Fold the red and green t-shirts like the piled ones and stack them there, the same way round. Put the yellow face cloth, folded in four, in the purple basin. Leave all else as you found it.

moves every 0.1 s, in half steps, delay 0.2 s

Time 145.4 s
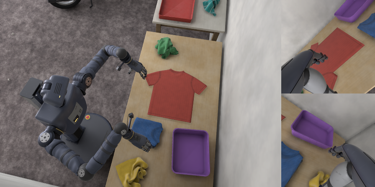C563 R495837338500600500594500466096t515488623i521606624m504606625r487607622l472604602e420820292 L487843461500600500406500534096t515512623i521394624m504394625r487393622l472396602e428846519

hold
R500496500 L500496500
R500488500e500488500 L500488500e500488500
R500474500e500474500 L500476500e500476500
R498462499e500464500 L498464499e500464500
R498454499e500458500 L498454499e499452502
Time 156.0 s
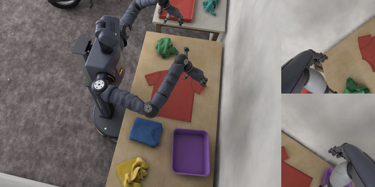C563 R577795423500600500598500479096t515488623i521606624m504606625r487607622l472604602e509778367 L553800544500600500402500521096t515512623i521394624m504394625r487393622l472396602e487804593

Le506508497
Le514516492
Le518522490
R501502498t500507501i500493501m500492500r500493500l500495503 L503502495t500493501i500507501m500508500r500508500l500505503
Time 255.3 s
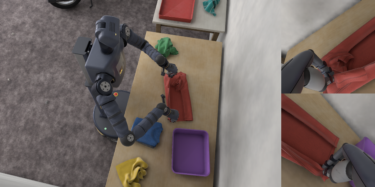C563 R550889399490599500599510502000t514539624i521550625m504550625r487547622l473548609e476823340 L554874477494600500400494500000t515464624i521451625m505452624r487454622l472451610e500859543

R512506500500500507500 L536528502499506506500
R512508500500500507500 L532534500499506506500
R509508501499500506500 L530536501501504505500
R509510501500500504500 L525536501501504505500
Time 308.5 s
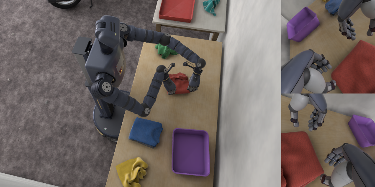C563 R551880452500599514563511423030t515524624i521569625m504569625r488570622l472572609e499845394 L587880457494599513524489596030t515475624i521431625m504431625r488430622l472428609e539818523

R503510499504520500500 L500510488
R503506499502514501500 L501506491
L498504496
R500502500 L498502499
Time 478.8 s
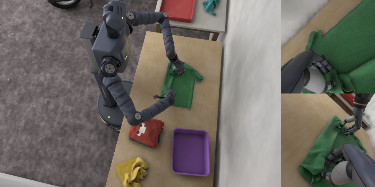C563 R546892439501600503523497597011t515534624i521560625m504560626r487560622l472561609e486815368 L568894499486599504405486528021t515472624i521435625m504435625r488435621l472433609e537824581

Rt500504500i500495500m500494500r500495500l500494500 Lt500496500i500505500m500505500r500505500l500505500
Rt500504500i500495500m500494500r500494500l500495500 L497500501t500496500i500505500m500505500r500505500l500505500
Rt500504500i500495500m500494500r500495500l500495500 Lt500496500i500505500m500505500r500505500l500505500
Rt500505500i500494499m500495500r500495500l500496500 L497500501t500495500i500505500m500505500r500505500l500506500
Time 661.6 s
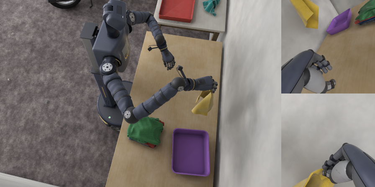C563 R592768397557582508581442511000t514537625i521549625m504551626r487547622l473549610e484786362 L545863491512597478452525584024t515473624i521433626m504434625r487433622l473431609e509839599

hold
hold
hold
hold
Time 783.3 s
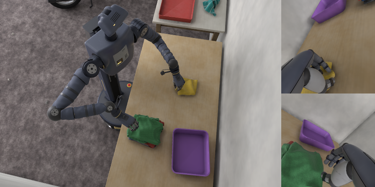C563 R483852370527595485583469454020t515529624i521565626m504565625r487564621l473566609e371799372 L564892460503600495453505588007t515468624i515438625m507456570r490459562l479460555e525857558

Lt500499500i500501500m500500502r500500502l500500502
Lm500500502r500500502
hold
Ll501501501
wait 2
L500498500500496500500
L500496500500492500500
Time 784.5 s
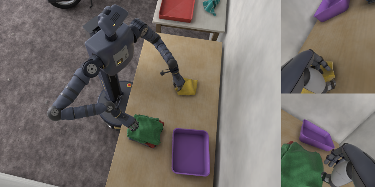C563 R483852370527595485583469454020t515529624i521565626m504565625r487564621l473566609e371799372 L564891460503600496448505585014t515474624i515432626m506456574r490460566l479461559e524858557

L497486505500480500500
L497486505500482500500
L498486503500482500500
L499488502500484500500
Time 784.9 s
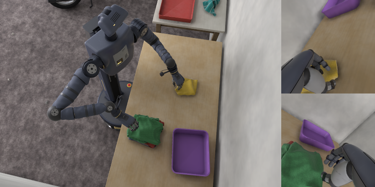C563 R483852370527595485583469454020t515529624i521565626m504565625r487564621l473566609e371799372 L564888461503600496436506577014t515474624i515432626m506456574r490460566l479461559e520861555

L499492502500488500500
L499494502500492500500
hold
hold
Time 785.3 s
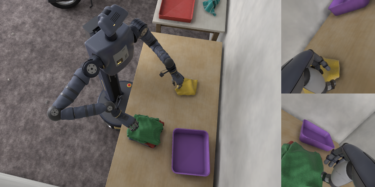C563 R483852370527595485583469454020t515529624i521565626m504565625r487564621l473566609e371799372 L564886461504600496428506569014t515474624i515432626m506456574r490460566l479461559e517863553

hold
L499500502
L495500504
L491498507499500497500
L489498507
L487500511499500497500
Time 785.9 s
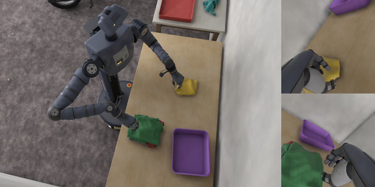C563 R483852370527595485583469454020t515529624i521565626m504565625r487564621l473566609e371799372 L563886462504600496428506569014t515474624i515432626m506456574r490460566l479461559e517863553

L484500511498500496500
L485498510
L488498509498500499500
L490500508498500499500
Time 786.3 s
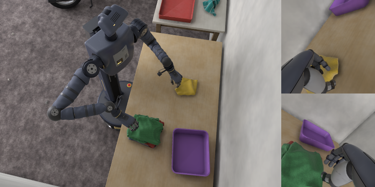C563 R483852370527595485583469454020t515529624i521565626m504565625r487564621l473566609e371799372 L560885464506600495428508569014t515474624i515432626m506456574r490460566l479461559e514863556

L492502505
hold
hold
hold
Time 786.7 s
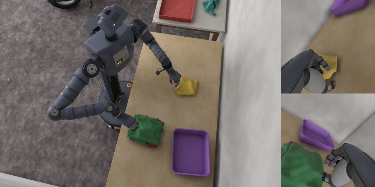C563 R483852370527595485583469454020t515529624i521565626m504565625r487564621l473566609e371799372 L558885466507600494428510568014t515474624i515432626m506456574r490460566l479461559e511862558

L503498506499504497500
L505496515496506495500
L509492524492508493500
L515490530491512492500
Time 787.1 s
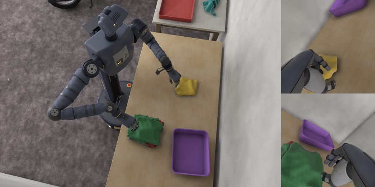C563 R483852370527595485583469454020t515529624i521565626m504565625r487564621l473566609e371799372 L559885466509599493429511570014t515474624i515432626m506456574r490460566l479461559e511862559

L517492533489514491500
L520492537487516487500
L522494538486516489500
L523494537486516489500
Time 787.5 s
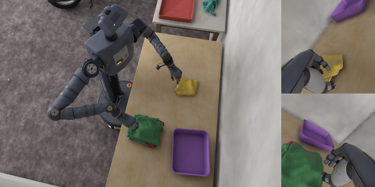C563 R483852370527595485583469454020t515529624i521565626m504565625r487564621l473566609e371799372 L562883472514598484437521575014t515474624i515432626m506456574r490460566l479461559e511855570

L525496533484514488500
L524500530484514488500
L525502529483514490500
L528502528483514490500
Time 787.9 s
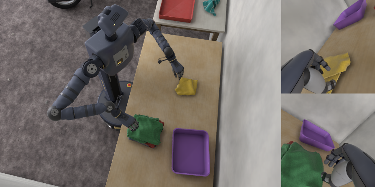C563 R483852371527595485583469454020t515529624i521565626m504565625r487564621l473566609e371799372 L567882480519594471448535578014t515474624i515432626m506456574r490460566l479461559e512843584

L530504524483514490500
L531506523483514490500
L532508521482514492500
L533508519482514492500
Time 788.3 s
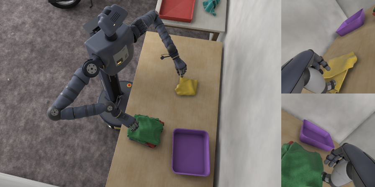C563 R483852371527595485583469454020t515529624i521565626m504565625r487564621l473566609e371799372 L574882485522588457460548578014t515474624i515432626m506456574r490460566l479461559e519829592

L529510517483512493500
L527510513485510494500
L520508509489506496500
L513504505492504498500
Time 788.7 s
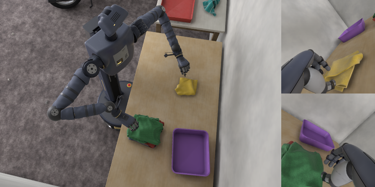C563 R483852370527595485583469454020t515529624i521565626m504565625r487564621l473566609e371799372 L580884488522580444470560574014t515474624i515432626m506456574r490460566l479461559e531817591

L505502503
L502500501498502499500
hold
hold
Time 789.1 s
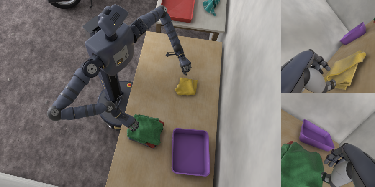C563 R483852371527595485583469454020t515529624i521565626m504565625r487564621l473566609e371799372 L583885489522577440473564572014t515474624i515432626m506456574r490460566l479461559e535816589

L497498494503500502500
L491494488508500502500
L486490480514500504500
L480490474518500506500
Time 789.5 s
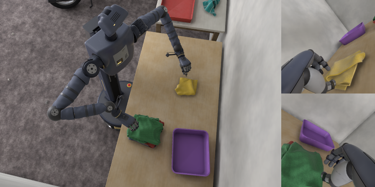C563 R483852371527595485583469454020t515529624i521565626m504565625r487564621l473566609e371799372 L582884488521578441473563573014t515474624i515432626m506456574r490460566l479461559e535816589

L477488468518500508500
L475488464521500508500
L476492462523502509500
L477494461523502509500
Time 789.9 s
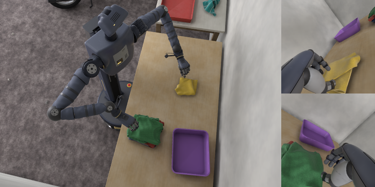C563 R483852371527595485583469454020t515529624i521565626m504565625r487564621l473566609e371799372 L578883483518586452471552581014t515474624i515432626m506456574r490460566l479461559e536815589

L477496461523502509500
L477500461523502509500
L478504462523502509500e515540467
L478506462521502508500e511550462
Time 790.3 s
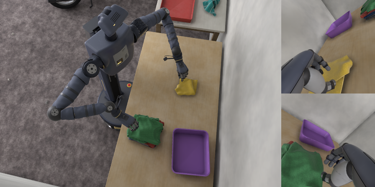C563 R483852370527595485583469454020t515529624i521565626m504565625r487564621l473566609e371799372 L572882475511594467469535589014t515474624i515432626m506456574r490460566l479461559e539818585

L478510459521504508500
L479512460521504508500
L483514462519504507500
L484514468516504505500
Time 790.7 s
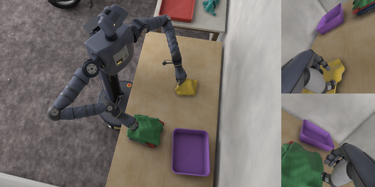C563 R483852371527595485583469454020t515529624i521565626m504565625r487564621l473566609e371799372 L567884467505598483470518594014t515474624i515432626m506456574r490460566l479461559e542828577

L488512477512502503500
L493508484508502502500
L496502491
hold
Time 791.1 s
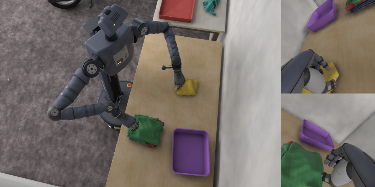C563 R483852370527595485583469454020t515529624i521565626m504565625r487564621l473566609e371799372 L564887462502600493471507596014t515474624i515432626m506456574r490460566l479461559e544836567

L500500500
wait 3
L500502500
L500506500
L498510499
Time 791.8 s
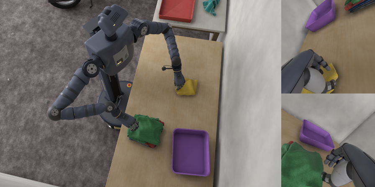C563 R483852370527595485583469454020t515529624i521565626m504565625r487564621l473566609e371799372 L564887460501600495472506596014t515474624i515432626m506456574r490460566l479461559e545837565

L499514497501502498500
L501516498
L501518498
L498518499
